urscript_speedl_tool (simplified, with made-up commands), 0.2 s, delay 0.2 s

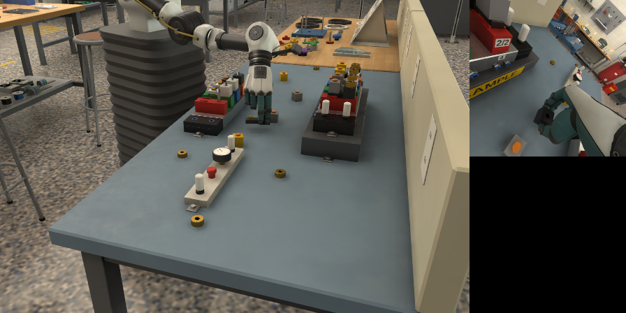R 79 437 1097, 0 100 0, -7 0 -100, 24, tips 15 27 124, 24 65 126, 6 66 125, -10 41 57, -21 41 52. Base. Camera 479, 0 46 89, 100 1 0

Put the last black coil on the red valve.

speedl(in_tool([-0.126, -0.032, -0.180, 0.00, 0.01, 0.24]), a=5)
rq_move(231)
set_thumb([0.000, 0.000, 0.000])
set_index([0.000, 0.000, 0.000])
set_middle([0.000, 0.000, 0.000])
set_ring([0.002, 0.009, -0.005])
set_little([0.000, 0.000, 0.000])
set_base([0.000, 0.000, 0.00])
